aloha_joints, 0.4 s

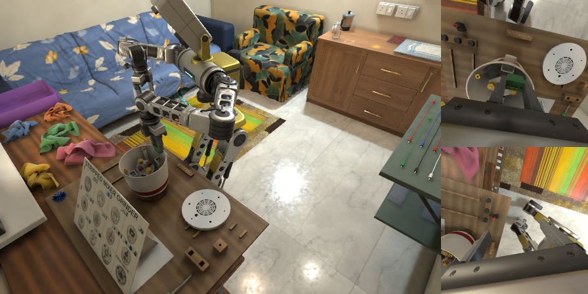R joints 98 40 -74 129 -72 102 -44, 300 -121 289, 0 0 -100, -71 -70 0, 102. L joints 104 59 -94 118 -80 94 72, 382 230 248, 0 0 -100, -23 97 0, 33. Torso joints 399. Base. Camera 546 1040 927, -37 -65 -67, -86 52 -3
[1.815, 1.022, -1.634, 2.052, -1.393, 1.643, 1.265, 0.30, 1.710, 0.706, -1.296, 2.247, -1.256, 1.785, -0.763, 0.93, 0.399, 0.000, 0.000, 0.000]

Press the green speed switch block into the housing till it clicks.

[1.735, 0.961, -1.708, 2.051, -1.491, 1.524, 1.256, 0.00, 1.709, 0.708, -1.296, 2.248, -1.256, 1.784, -0.764, 0.93, 0.398, 0.000, 0.000, 0.000]
